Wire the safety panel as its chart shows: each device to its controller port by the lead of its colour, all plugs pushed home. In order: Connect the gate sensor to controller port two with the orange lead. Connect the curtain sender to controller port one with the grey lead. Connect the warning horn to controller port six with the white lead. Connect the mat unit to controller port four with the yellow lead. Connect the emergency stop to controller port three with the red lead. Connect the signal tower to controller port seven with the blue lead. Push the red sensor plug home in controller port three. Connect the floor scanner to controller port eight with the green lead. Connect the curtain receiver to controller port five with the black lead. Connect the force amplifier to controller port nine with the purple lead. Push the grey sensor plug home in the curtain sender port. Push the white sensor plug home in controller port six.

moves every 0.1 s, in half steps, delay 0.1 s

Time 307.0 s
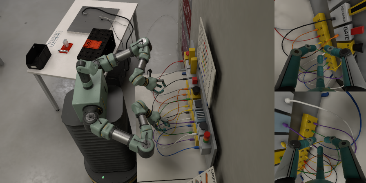C552 R503892481568570480432571520026t500479647i518510647m482510647e474846426 L501871549567571522567429522026t500521647i518490647m482489646e471825608

R495496572e532458579 L495504632
R495500572e526478581 L495508632
R497498572 L495506634
R495498572 L493508634
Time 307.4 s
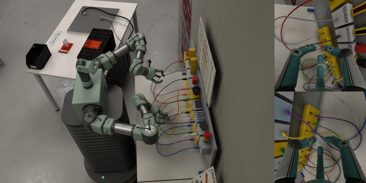C552 R502892494568570480432571520026t500479647i518510647m482510647e479839441 L500872572567571522567429522026t500521647i518490647m482489646e458837632

R497494570 L495504630
R495494560 L494504608
R497498544 L494502582
R498498522 L497498544
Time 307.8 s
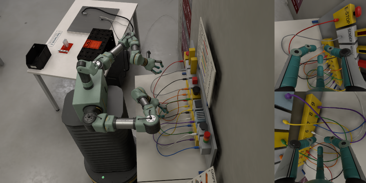C552 R502891507568570479432571520026t500479647i518510647m482510647e481836453 L500874595567571522567429522026t500521647i518490647m482489646e441847648

R498498506
hold
hold
hold
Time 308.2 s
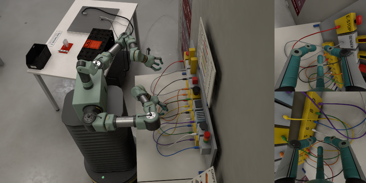C552 R502892508568571480432571520026t500479647i518510647m482510647e481836455 L500874599567571522567429522026t500521647i518490647m482489646e438848650

R496498500
hold
R496498496 L496498496
R496500494 L496498492
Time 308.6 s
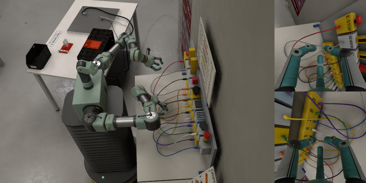C552 R502892509568571480432571520026t500479647i518510647m482510647e481836455 L500874599567570522567429522026t500521647i518490647m482489646e438848650

hold
hold
hold
R506506498500494494500 L506496494500504494500
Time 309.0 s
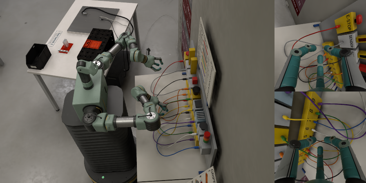C552 R502892508568571480432571520026t500479647i518510647m482510647e481836454 L500874598567570522567429522026t500521647i518490647m482489646e439848650

R516516498500490486500 L518496488502510486500
R532534497498482476500 L532496483504516478500
R542544497497478470500 L542496479505522470500
R548552495495474466500 L548496477505526466500
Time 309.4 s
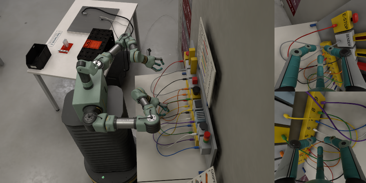C552 R506896508575564485438577515026t500479647i518510647m482510647e481848451 L504874597574564519562423517026t500521647i518490647m482489646e438854650

R550550497495474464500 L550496477507528464500
R552550497495474464500 L552494479507526464500
R556548497497476466500 L558494479507522466500
R566546499499480472500 L566494481505518472500
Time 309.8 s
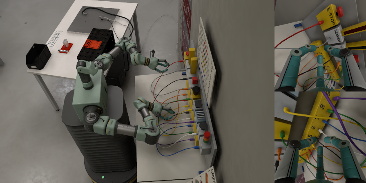C552 R516905508588547495453588504026t500479647i518510647m482510647e478863444 L514873593588547508546412505026t500521647i518490647m482489646e434862650

R576544499498486480500 L576496481502512478500
R580542500500492486500 L578504486502506486500
R576542499500496490500e506496522 L574514487500502490500
R560538499500498492500e506500522 L558520493500502492500
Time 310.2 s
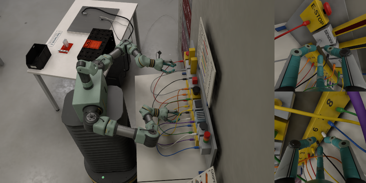C552 R529913509593535501465594500026t500479647i518510647m482510647e478864444 L528873590593535503535407501026t500521647i518490647m482489646e438867647

R542528501 L538520497
R520516500 L518514498500500496500
R506504498502500498500
hold
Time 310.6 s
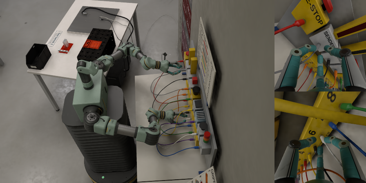C552 R537918509594533502467594499026t500479647i518510647m482510647e478864446 L535877590595533502533405501026t500521647i518490647m482489646e440870645

hold
hold
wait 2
R498496498
hold
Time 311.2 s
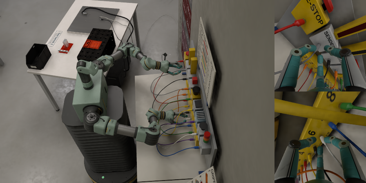C552 R537918509595532502468595500026t500479647i518510647m482510647e478865446 L535877589595532502532405501026t500521647i518490647m482489646e440870645

R500496498
hold
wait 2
R496506498 L498506500
R496516498498500502500t500503500i498499500m503499500 L500516500t500497500i497501500m503502500
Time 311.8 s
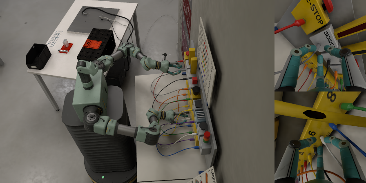C552 R537918509595532502468595500026t500479647i518510647m482510647e478865446 L535877589595532502532405501026t500521647i518490647m482489646e439870645

R496526498t500504499i495497498m505497498 L500524500500502500500t500496498i495503498m504502498
R496524500t500502500i498499500m502499500e498508516 L500524498t500498500i498501500m502501500
R496516500t500505498i494496497m506497497e498506512 L498516498t500496498i495503497m504502498
Rt500499500i501501500m499501500 Lt500492497i490506495m510506496
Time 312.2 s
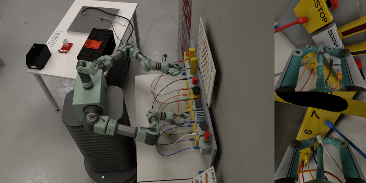C552 R537922509594533501467594499019t500482646i515509646m485509646e478866448 L535881590595532501532405501019t500518646i515491646m484491646e438871645

Rt500499501i501501501m499501501 Lt500499500i498501500m501501500
R498498496t500502501i500500502m500500502 Lt500497499i496502498m504502498
Ri498499501m502499501 Lt500500502i501499503m499499503
Rt500505500i496498500m504498500 Lt500499502
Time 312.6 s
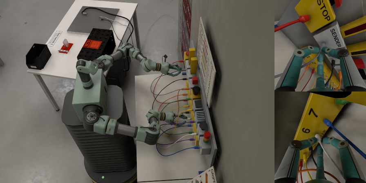C552 R537923509594533502467594499017t500484647i515509647m485508647e478867448 L535882590595532501532405501009t500513645i510494644m489494644e438871645

Rt500505500i496497500m505497500 Lt500499502
Rt500504500i496497500 Lt500497501i498501501m502502501
Rt500504498i495497497m505497497 Lt500495498i494504497m506504497
Rt500509495i488493493m512493493 Lt500489494i487508492m514508492
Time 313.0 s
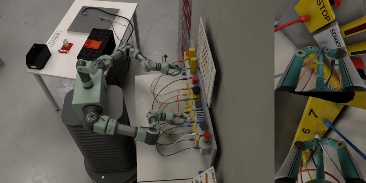C552 R537923509594533502467594499006t500489647i510506647m490506647e478867448 L535882590595532501532405501007t500511647i510494647m490494647e438871645

Rt500509495i488494493 Lt500489495i486508492m514508492
Rt500512494i485492491m515492491 Lt500493497i490505495m509505495
R500496498t500514493i483491489m517491489 L500496498t500492496i488507494m511506494
R504494498 L504494498i489506494
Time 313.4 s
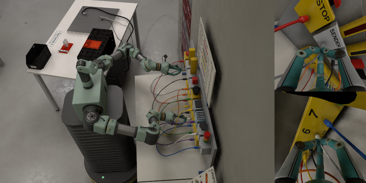C552 R537923509594533502467594499003t500491646i508504645m492504645e478867448 L535882590595532501532405501002t500509646i508495646m492496646e438871645

R508494498 L508494498t500493496i490505494m510505494
R510496496t500513493 L510496498
R514500496t500512494i484491490m516491490 L512498498i490506494
R516500496 L516500498i489506494
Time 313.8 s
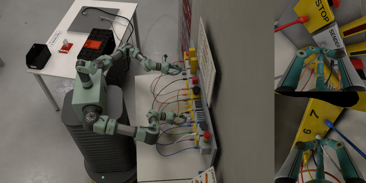C552 R537922509594533502467594499002t500492645i508505645m492505645e478866448 L536881590595532501532405501002t500508645i508495646m492496645e438871644

R516500496t500511494i485491491m515491491 Lt500492496i488507493m512506493
Rt500510495m514491491 L514500498t500491495i487508492m513507492
R510500498i486492492 L508500498t500491495i486509491m514508491
R504500498t500509495m513492492 L502500498
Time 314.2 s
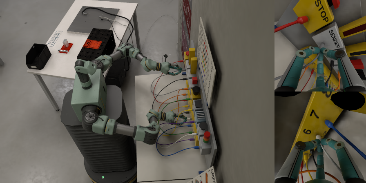C552 R537922509594533502467594499002t500492645i508505646m492505645e478866448 L536881590595532501532405501002t500507645i508495645m492495645e439871644

R502498498i487492492 L500500498t500490495i485509491m515508491
Lm515508491
R504498498 Li485509490
hold
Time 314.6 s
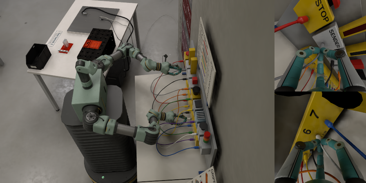C552 R537922509594533502467594499002t500492645i508505646m492505645e478866448 L536881590595532501532405501002t500508645i508495645m492496645e438871645

Li485509491
Rt500508496m512493493 Lt500491495i486509491m514508492
R504498498t500503497i493496495m507496495 L502498498t500496497i492505495m509504495
R502498498t500494500i503501499m497501499 L500498498t500506500i502499499m498498499
R500498498t500487501i510506501m490506501 L498496498t500513501i510495501m490494501
R496494498t500486502i511507502m488507502 L496494498t500514502i511493502m489493502
R490490498t500489502 L490488496t500511502i510494502m490494502
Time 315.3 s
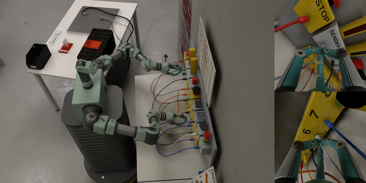C552 R538923509594533502467594499015t500483646i513508645m487508645e478866448 L536881590595532501532405501014t500516646i513493645m487493645e438871645

R482484498t500497501i504502501m496502501 L482484496t500504501i504497501m496497501
R474474501502502502500 L474474497500496504500t500501500m499499500
R468464505502506508500t500501500 L466468499500494508500t500499500
R458448509502510516500 L456460501498488516500
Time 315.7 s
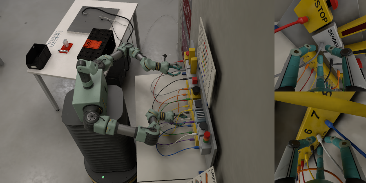C552 R535920509594534501466594500029t500477647i519511647m481511647e478866447 L533879590594533502533406501029t500523647i519488647m481489647e438869645

R448438509502516522500e508472506 L446460505496484524500i500501500
R436430509503520528500e510468512 L436466511495480530500
R428426507505522532500 L428476519495478534500
R416422504505522534500 L417488526495478536500
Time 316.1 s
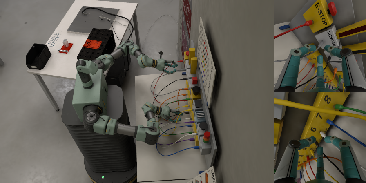C552 R525910510588547493453588505028t500478647i519511647m481511647e479861448 L524873592588547510546412507028t500522647i519489647m481489647e440862646

R408422500503522534500e515432532 L407496532493478536500
R404424490503522532500e517394530 L405500534493476534500
R408430476503524530500 L407502536495476530500
R421444450504526524500 L421506532496474524500
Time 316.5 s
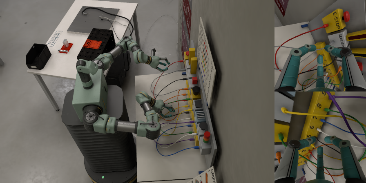C552 R509897510575564485438577514028t500478647i519511647m481511647e481845452 L508873598575564519561423518028t500522647i519489647m481489647e438854649

R439456425504528520500 L437508529496474520500
R456472397506530514500e483440432 L452510523494472514500
R464482381506530510500e478464410 L464512519494470512500
R470486371506532508500 L468512519496470508500
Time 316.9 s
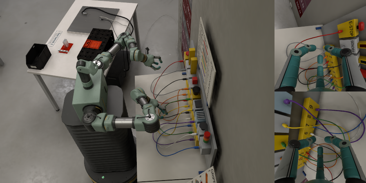C552 R499890496565572476433569527028t500478647i519511647m481511647e479830443 L496876604563572527565431531028t500522647i519489647m481489647e436847651

R470490371504530508500 L468516519496470508500
R470488373504530508500 L468514521496472506500
R470488375504530508500e446492389 L468514521496472506500
R470486373504530508500e436500385 L470514521496472508500
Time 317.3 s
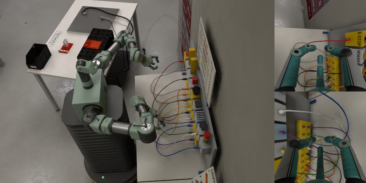C552 R494889474556576467436565541028t500478647i519511647m481511647e471826424 L491879608555576536562435544028t500522647i519489647m481489647e435843652

R472488371504530508500e428510387 L470514519496470508500
R472486371504530506500 L470512519494470508500
R472488373504530506500 L470512519496470506500
R470488373504530506500 L470514521496472506500
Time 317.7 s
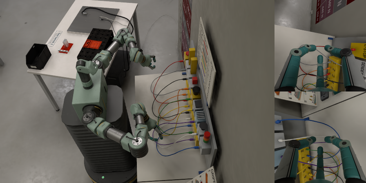C552 R489887451546579460442561554028t500478647i519511647m481511647e457827403 L486882612544579542555439557028t500522647i519489647m481489647e434840652

R472488377504528508500 L470514521496472506500
R476490396504524506500 L474510519496476506500
R482492422502518504500 L480508516496482506500
R489494454500512502500 L488504510498490504500
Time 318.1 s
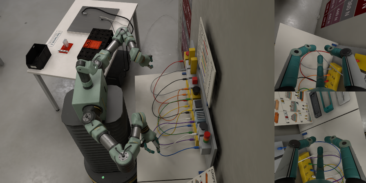C552 R484886430535583456449556565028t500478647i519511647m481511647e440830389 L480884616534582547547442566028t500522647i519489647m481489647e433838653

L494502504
hold
hold
hold
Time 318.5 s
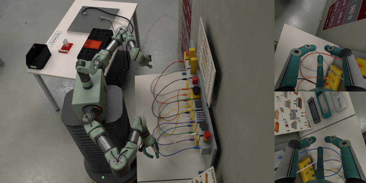C552 R483885426533583454451556567028t500478647i519511647m481511647e439830388 L480885616531582547546443568028t500522647i519489647m481489647e433838653

hold
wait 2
R498498502
hold
hold
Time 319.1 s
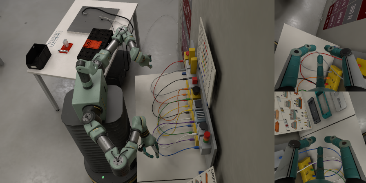C552 R483885426533583454451556567028t500478647i519511647m481511647e439830388 L480885616531582547546443568028t500522647i519489647m481489647e433838653

hold
hold
hold
hold
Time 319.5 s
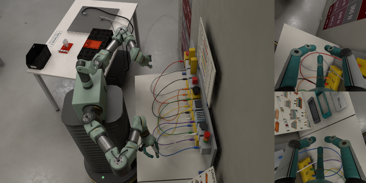C552 R483885426533583454451556567028t500478647i519511647m481511647e439830388 L480885616531582547546443568028t500522647i519489647m481489647e433838653

hold
hold
hold
hold
